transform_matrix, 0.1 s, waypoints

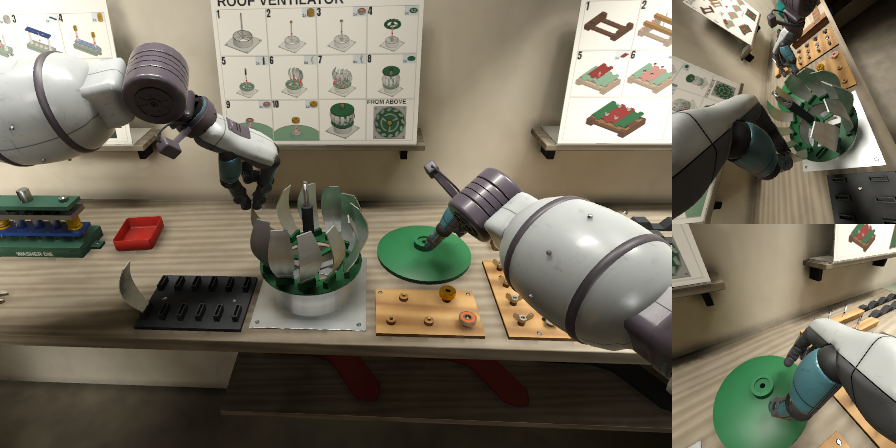R 940 -153 69, 22 49 -84, 91 -41 0, 38, tips 21 18 153, 21 98 154, 8 54 93. L 741 159 189, 15 19 -97, -69 72 4, 0, tips 21 -48 153, 25 -64 155, 9 -55 79. Base. Camera 196 -264 574, 75 36 -55, 41 -91 -3
right matrix: 0.347 0.911 0.224 0.940 0.769 -0.413 0.488 -0.153 0.537 0.002 -0.843 0.069; gripper: 0.038; thumb: 0.021 0.018 0.153; index: 0.021 0.098 0.154; middle: 0.008 0.054 0.093
left matrix: -0.708 -0.691 0.146 0.741 -0.665 0.721 0.195 0.159 -0.240 0.041 -0.970 0.189; gripper: 0.000; thumb: 0.021 -0.048 0.153; index: 0.025 -0.064 0.155; middle: 0.009 -0.055 0.079
base: 0.000 0.000 0.000

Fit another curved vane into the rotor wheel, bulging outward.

right thumb: 0.022 0.019 0.153; middle: 0.009 0.054 0.092
left matrix: -0.710 -0.691 0.138 0.743 -0.660 0.720 0.213 0.156 -0.246 0.060 -0.967 0.188; thumb: 0.023 -0.058 0.150; index: 0.027 -0.054 0.151
